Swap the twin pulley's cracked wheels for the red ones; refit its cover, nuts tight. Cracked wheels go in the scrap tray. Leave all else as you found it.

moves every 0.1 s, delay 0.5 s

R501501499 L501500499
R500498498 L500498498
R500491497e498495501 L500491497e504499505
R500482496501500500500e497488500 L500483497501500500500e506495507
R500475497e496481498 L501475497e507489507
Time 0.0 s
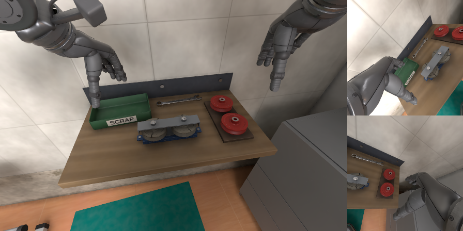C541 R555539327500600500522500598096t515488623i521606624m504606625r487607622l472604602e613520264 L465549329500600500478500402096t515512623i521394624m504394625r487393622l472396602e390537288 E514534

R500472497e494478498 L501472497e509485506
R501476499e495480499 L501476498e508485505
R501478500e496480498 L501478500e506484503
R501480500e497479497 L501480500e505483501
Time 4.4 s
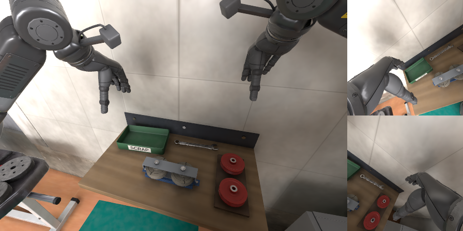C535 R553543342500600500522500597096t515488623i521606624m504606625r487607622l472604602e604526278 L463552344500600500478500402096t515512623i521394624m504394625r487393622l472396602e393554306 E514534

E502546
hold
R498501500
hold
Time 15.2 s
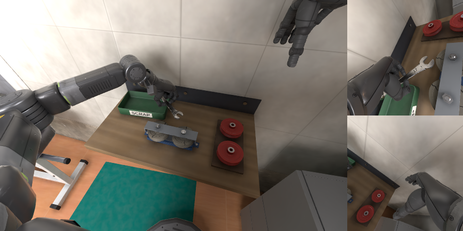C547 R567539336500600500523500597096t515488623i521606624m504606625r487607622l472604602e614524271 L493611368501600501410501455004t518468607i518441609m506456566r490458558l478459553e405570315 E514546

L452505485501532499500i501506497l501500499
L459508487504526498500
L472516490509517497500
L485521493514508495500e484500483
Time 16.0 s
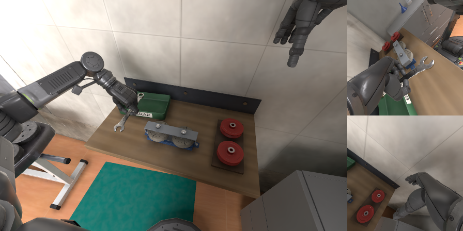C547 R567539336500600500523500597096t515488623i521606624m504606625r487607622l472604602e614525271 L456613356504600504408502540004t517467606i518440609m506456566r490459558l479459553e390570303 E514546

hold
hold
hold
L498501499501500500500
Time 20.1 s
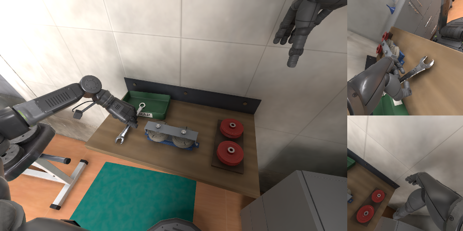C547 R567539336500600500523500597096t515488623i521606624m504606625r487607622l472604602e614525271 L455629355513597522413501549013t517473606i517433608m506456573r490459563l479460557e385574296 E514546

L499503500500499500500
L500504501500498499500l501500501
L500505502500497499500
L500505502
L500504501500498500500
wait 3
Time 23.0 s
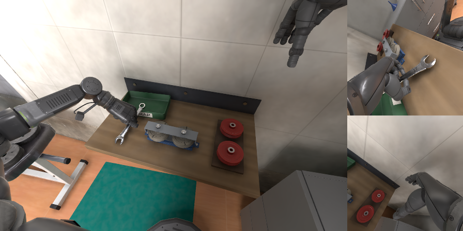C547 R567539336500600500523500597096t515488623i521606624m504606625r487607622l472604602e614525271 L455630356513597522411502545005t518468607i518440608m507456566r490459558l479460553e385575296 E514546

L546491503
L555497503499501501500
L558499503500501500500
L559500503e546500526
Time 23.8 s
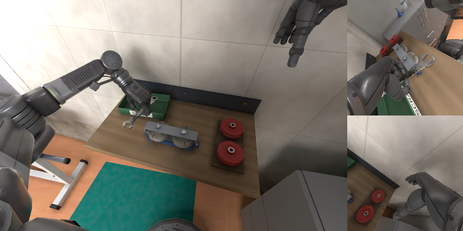C547 R567539336500600500523500597096t515488623i521606624m504606625r487607622l472604602e614525271 L472614357501600499411502546005t518468606i518440608m507455563r490458556l478459551e402572313 E514546

L557502502e562496514
L549503502500501499500e557496509
L537505501500501498500
L519511501499501496500
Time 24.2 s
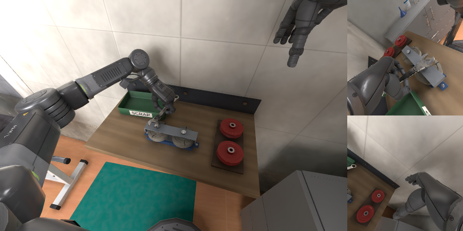C547 R567539336500600500523500597096t515488623i521606624m504606625r487607622l472604602e614524271 L496614359502600498412502547005t518468606i518440608m507455563r490458556l478459551e418573321 E514546

L507514500498500495500
L499512500
L498505499500500498500
hold
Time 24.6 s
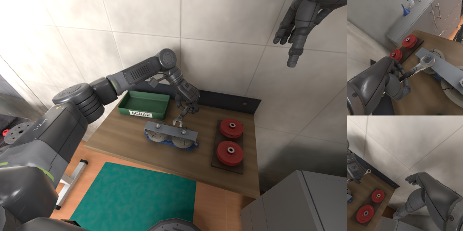C547 R567539335500600500523500597096t515488623i521606624m504606625r487607622l472604602e613524271 L518615361501600498413502548005t518468606i518440608m507455563r490458556l478459551e437572326 E514546

hold
hold
hold
hold
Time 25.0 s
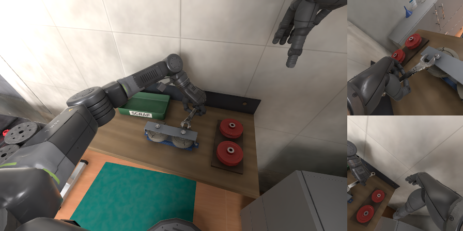C547 R567539336500600500523500597096t515488623i521606624m504606625r487607622l472604602e613524271 L524619361506600496413507549005t518468606i518440608m507455563r490458556l478459551e442575326 E514546

hold
hold
L498500499
hold
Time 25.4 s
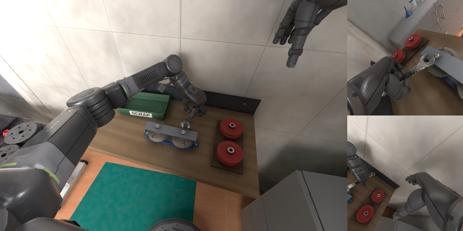C547 R567539336500600500523500597096t515488623i521606624m504606625r487607622l472604602e613524271 L524619361507600497413507549005t518468606i518440608m507455563r490458556l478459551e442576326 E514546

hold
L499499499500501499500
L500499499501502498500
L501499499502503497500
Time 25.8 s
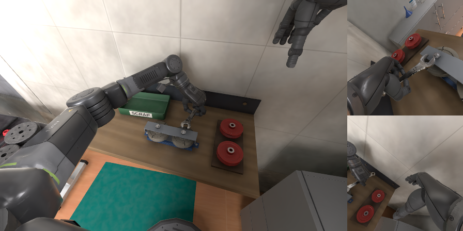C547 R567539336500600500523500597096t515488623i521606624m504606625r487607622l472604602e614524271 L524619361507600497413507549005t518468606i518440608m507455563r490458556l478459551e442576326 E514546

L501500499502504497500
L499501498502503498500t499496498i502507496l500499499
L498503495502502499500
L497504494502501499500
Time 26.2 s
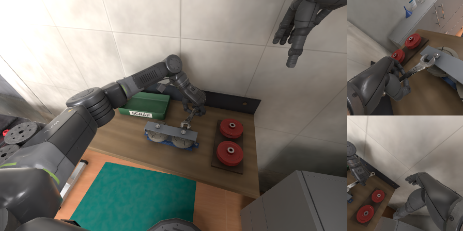C547 R567539336500600500523500597096t515488623i521606624m504606625r487607622l472604602e614524271 L524619361507600497413508549005t518468606i518440608m507455563r490458556l478459551e442576326 E514546

L497505494502501498500
L496504493
L496503490501500499500
hold
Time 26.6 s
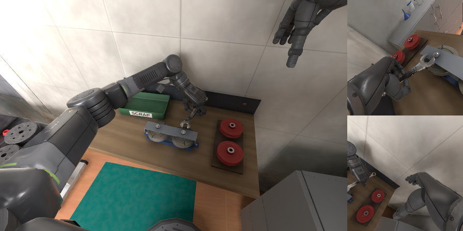C547 R567539336500600500523500597096t515488623i521606624m504606625r487607622l472604602e614524271 L525619361510599499416509553005t518468606i518440608m507455563r490458556l478458551e442576326 E514546

hold
L497500497
hold
hold
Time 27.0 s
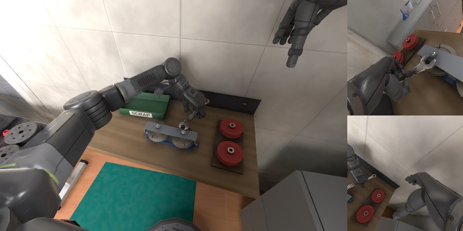C547 R567539336500600500523500597096t515488623i521606624m504606625r487607622l472604602e613524271 L524620359512599501417509554005t516468607i519440608m507455563r490458555l478458551e439578325 E514546

hold
L499500502
L500500504
L501498506t502495497
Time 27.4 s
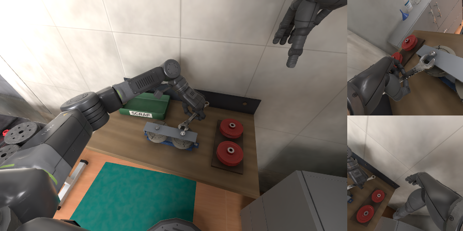C547 R567539335500600500523500597096t515488623i521606624m504606625r487607622l472604602e613524271 L524621357512599502417509554005t516468607i519440608m507455563r490458555l478458551e437579324 E514546

L501498506
L501495505
L500494504
L499495503
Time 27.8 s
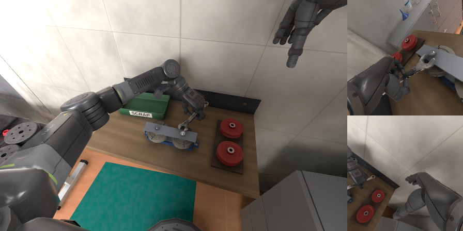C547 R567539335500600500523500597096t515488623i521606624m504606625r487607622l472604602e614524271 L524621358512599502416509554005t517468607i519440608m507455563r490458555l478458551e437579324 E514546

hold
L499500500
hold
hold
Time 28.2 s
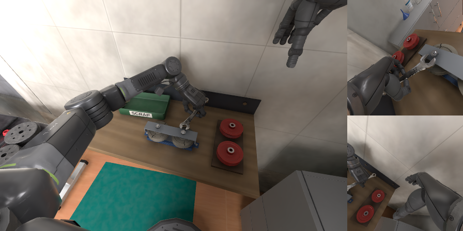C547 R567539335500600500523500597096t515488623i521606624m504606625r487607622l472604602e614524271 L525619360512599502417509554005t518468607i519440608m507455563r490458555l478458551e440578325 E514546

L500501499501499501500
L501502498502499501500
L500503496502499501500
L498505494
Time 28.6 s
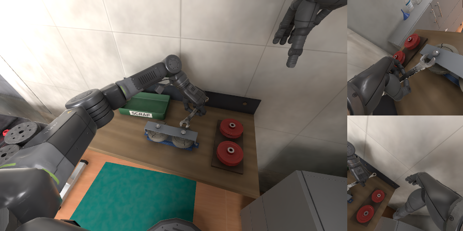C547 R567539336500600500523500597096t515488623i521606624m504606625r487607622l472604602e614524271 L525618361512599502417509554005t518468607i519440608m507455563r490458555l478458551e441577325 E514546

L497506494502499500500
L497506494502500499500e502499500
L496504493
L496501492501500499500
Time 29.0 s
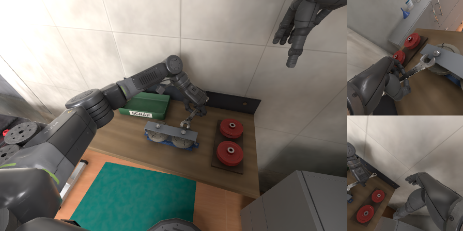C547 R567539336500600500523500597096t515488623i521606624m504606625r487607622l472604602e614524271 L526619361511599503416507554005t518468607i519440608m507455563r490458555l478458551e441577325 E514546

L497501494
hold
hold
hold
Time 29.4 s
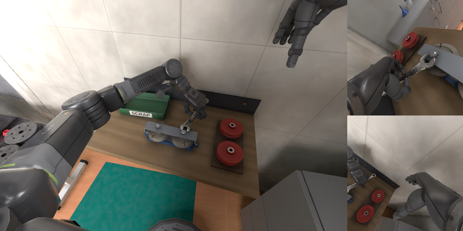C547 R567539336500600500523500597096t515488623i521606624m504606625r487607622l472604602e614524271 L525621359511599506416506553005t518468607i519440608m507455563r490458555l478458551e438578325 E514546

L497500498500498500500
L495500497500497500500
L494500495
L495500494
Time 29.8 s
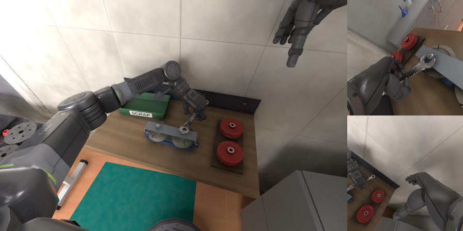C547 R567539336500600500523500597096t515488623i521606624m504606625r487607622l472604602e614524271 L525621357511599507416506553005t518468607i519440608m507455563r490458555l478458551e436578324 E514546

L497500495
L498500496500499499500
L496500499499497499500
L494501501499494498500
L493502502498493495500
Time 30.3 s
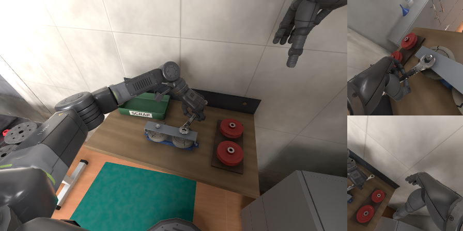C547 R567539336500600500523500597096t515488623i521606624m504606625r487607622l472604602e614524271 L524621356511599507414506551005t518468607i519440608m507455563r490458555l478458551e433578324 E514546

L493502502496492492500
L490502503495491490500
L488503504495489489500
L485503505498486493500t501497499i500508496
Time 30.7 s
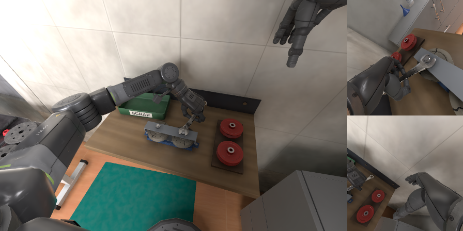C547 R567539336500600500523500597096t515488623i521606624m504606625r487607622l472604602e614524271 L523621355512599507413507550005t518468607i519440608m507455563r490458555l478458551e431579323 E514546

L483502505500484499500
L481500506502481506500t501500500
L480500507502480511500e491479505
L480500506501481511500e495478506
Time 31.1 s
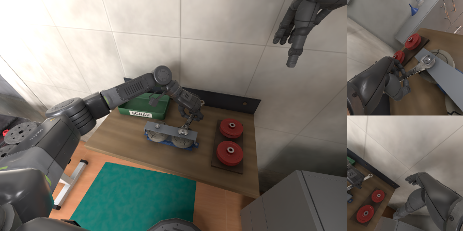C547 R567539336500600500523500597096t515488623i521606624m504606625r487607622l472604602e613524271 L521621356520598504410517540005t517467606i519439608m507455563r490458555l478458551e426582321 E514546

L481501504501483509500t500500501i502512494
L484501502500486505500
L487501501500488502500t500498500
L490500500500490500500
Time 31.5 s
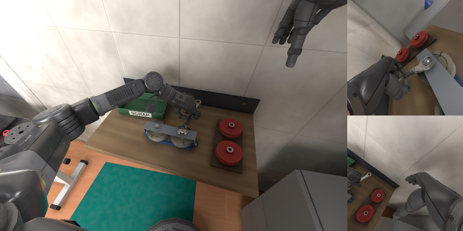C547 R566539336500600500523500597096t515488623i521606624m504606625r487607622l472604602e613524272 L518621357522597507404520521005t518465605i517435610m507455563r490458555l478458551e417583318 E514546

L494500499500492499500t499495498
L496500499
hold
L500500500501502500500
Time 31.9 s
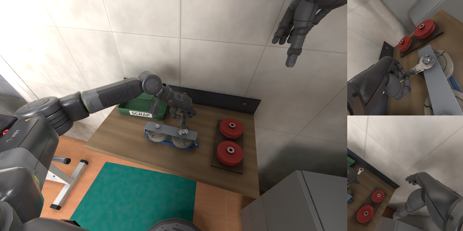C547 R566539336500600500523500597096t515488623i521606624m504606625r487607622l472604602e613524271 L512621358507599512400507498006t519468606i518439608m507455563r490458555l478458551e413577318 E514546

L501500500501504500500
L501500501500504500500
L499500502
L498500503
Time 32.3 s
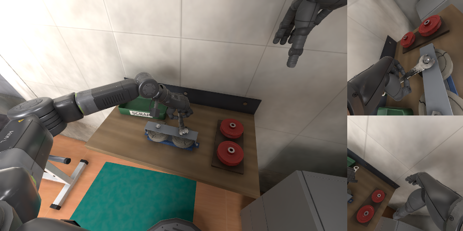C547 R567539336500600500523500597096t515488623i521606624m504606625r487607622l472604602e614525271 L510621358506599512401507487006t518469607i518441608m507455563r490458555l478458551e410577316 E514546

L497500503
L497500503
L497500503
hold
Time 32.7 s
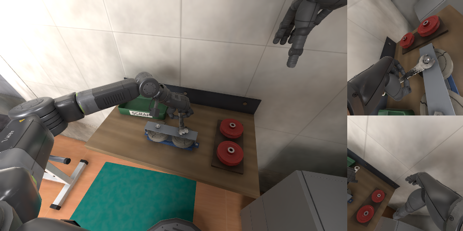C547 R567539336500600500523500597096t515488623i521606624m504606625r487607622l472604602e614525271 L510621358506599512401507491006t518469607i518441608m507455563r490458555l478458551e411577317 E514546

L498500501
hold
hold
L497499505
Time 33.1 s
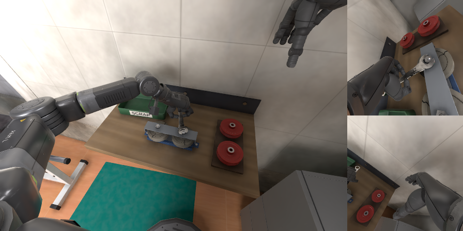C547 R567539336500600500523500597096t515488623i521606624m504606625r487607622l472604602e614525271 L510621359506599512401507491006t519469607i518441608m507455563r490458555l478458551e411577317 E514546

L495496510
L494492513
L494487512
L494484507
L490484502499502501500
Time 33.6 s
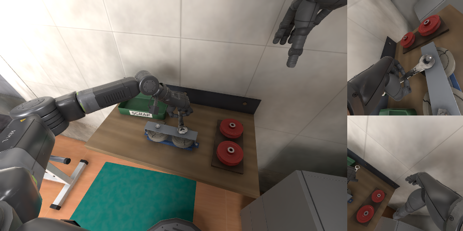C547 R567539336500600500523500597096t515488623i521606624m504606625r487607622l472604602e614525271 L510621360506599512401507491006t519469607i518441608m507455563r490458555l478458551e411577317 E514546

L477489497497506501500
L462494495496510502500
L450499494494513503500e487493495
L444500494493515504500e488493495
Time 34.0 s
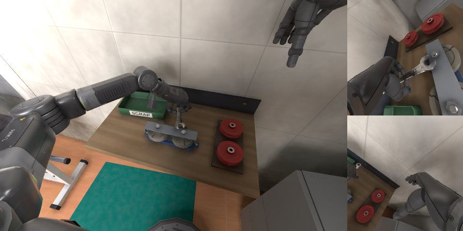C547 R567539336500600500523500597096t515488623i521606624m504606625r487607622l472604602e614525271 L508618364506599512401507491006t518469607i518441607m507455563r490458555l478458551e412575318 E514546

L442500494494516503500e487492494
L442501494496516502500
L442502493497516501500
L444503493498515501500
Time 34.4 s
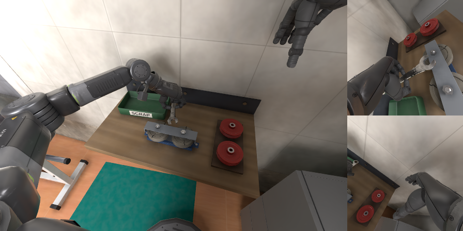C547 R567539336500600500523500597096t515488623i521606624m504606625r487607622l472604602e614525271 L500613364505599509400506498006t518469607i518441607m507455563r490458555l478458551e408573316 E514546

L447503493500514500500
L453505493503513500500
L468508494509509498500
L485513495515504495500
